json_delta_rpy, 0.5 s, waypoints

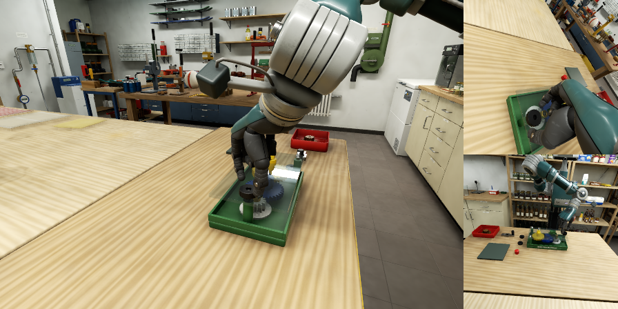R 491 -2 103, 0 0 -100, 71 -70 0, 27, tips 15 18 125, 15 76 126, 7 43 73, -10 39 63, -21 39 57. Base. Camera 384 331 290, 35 -86 -37, -93 -38 -1

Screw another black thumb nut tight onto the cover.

{"arm": {"position": {"x": -11.4, "y": -93.1, "z": 45.8}, "rotation": {"roll": 0.1, "pitch": 0.0, "yaw": 29.3}, "thumb": {"thumb_x": 0.2, "thumb_y": 0.1, "thumb_z": 0.1}, "index": {"index_x": 0.0, "index_y": -0.1, "index_z": 0.0}, "middle": {"middle_x": 0.0, "middle_y": 0.1, "middle_z": 0.4}, "ring": {"ring_x": 0.0, "ring_y": 1.1, "ring_z": 2.9}, "little": {"little_x": 0.0, "little_y": 0.0, "little_z": 2.0}}, "base": {"forward": 0.0, "left": 0.1, "turn_left": 0.0}}
